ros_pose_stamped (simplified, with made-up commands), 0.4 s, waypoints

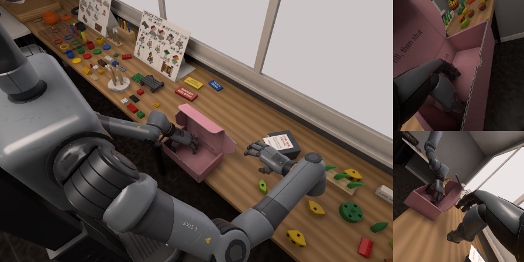R 541 -261 968, 6 50 -86, -6 86 50, 67, tips 16 5 124, 27 88 125, 6 89 124, -16 89 121. L 417 30 818, 1 0 -100, -77 64 -1, 77, tips 17 0 123, 28 -93 125, 6 -93 124, -17 -93 121. Base. Camera 95 -462 1710, 39 48 -79, 78 -63 0
right_pose: {position: {x: 0.5409, y: -0.2605, z: 0.9685}, orientation: {x: -0.019, y: 0.965, z: 0.260, w: 0.039}}
right_gripper: {position: 0.0667}
right_thumb: {thumb_x: 0.0165, thumb_y: 0.0051, thumb_z: 0.1240}
right_index: {index_x: 0.0273, index_y: 0.0879, index_z: 0.1245}
right_middle: {middle_x: 0.0056, middle_y: 0.0887, middle_z: 0.1244}
right_ring: {ring_x: -0.0163, ring_y: 0.0885, ring_z: 0.1209}
left_pose: {position: {x: 0.4171, y: 0.0296, z: 0.8181}, orientation: {x: -0.423, y: 0.906, z: -0.002, w: 0.006}}
left_gripper: {position: 0.0765}
left_thumb: {thumb_x: 0.0167, thumb_y: 0.0002, thumb_z: 0.1233}
left_index: {index_x: 0.0278, index_y: -0.0926, index_z: 0.1249}
left_middle: {middle_x: 0.0056, middle_y: -0.0930, middle_z: 0.1242}
left_ring: {ring_x: -0.0167, ring_y: -0.0932, ring_z: 0.1211}
base: {forward: 0.0000, left: 0.0000, turn_left: 0.000}

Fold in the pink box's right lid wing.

right_pose: {position: {x: 0.5716, y: -0.1909, z: 0.9236}, orientation: {x: -0.036, y: 0.974, z: 0.224, w: -0.011}}
right_gripper: {position: 0.0666}
right_thumb: {thumb_x: 0.0166, thumb_y: 0.0052, thumb_z: 0.1240}
right_index: {index_x: 0.0272, index_y: 0.0874, index_z: 0.1246}
right_ring: {ring_x: -0.0167, ring_y: 0.0890, ring_z: 0.1209}
left_pose: {position: {x: 0.4155, y: 0.0311, z: 0.8106}, orientation: {x: -0.424, y: 0.906, z: 0.000, w: 0.002}}
left_gripper: {position: 0.0769}
left_thumb: {thumb_x: 0.0184, thumb_y: -0.0012, thumb_z: 0.1237}
left_index: {index_x: 0.0274, index_y: -0.0925, index_z: 0.1248}
left_middle: {middle_x: 0.0056, middle_y: -0.0970, middle_z: 0.1256}
left_ring: {ring_x: -0.0163, ring_y: -0.0934, ring_z: 0.1211}
base: {forward: -0.0001, left: 0.0000, turn_left: 0.000}
